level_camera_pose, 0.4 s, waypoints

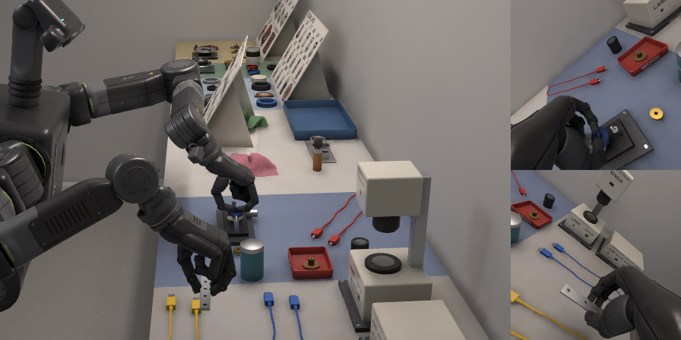R -79 607 1033, 0 100 0, 100 0 7, 10, tips 15 34 124, 23 59 125, 6 59 125, -10 38 58, -22 41 51. L -40 684 1475, 0 100 0, -100 0 -8, 0, tips 19 -34 107, 21 -54 108, 7 -45 63, -11 -43 56, -22 -42 51. Base. Camera 733, 0 37 93, 100 0 0
R480652508500600500600500507010t500500500i500500500m500500500r500500500l500500500 L490671619500600500400500492000t500500500i500500500m500500500r500500500l500500500 B500500500

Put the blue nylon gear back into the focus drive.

R480652508500600500600500507000t502523491i498490497m499488494l501499500 L490671618500600500400500492001t501493497i500508495
